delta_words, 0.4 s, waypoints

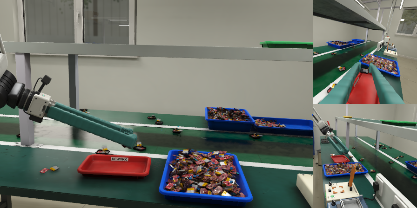R -90 283 917, 88 40 25, 27 0 -96, 43. Camera 1136, 0 18 98, 100 -3 0

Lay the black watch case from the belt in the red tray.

R left 41 down 34 near 34 tipnear 1 cw 4 tipleft 2 close 3
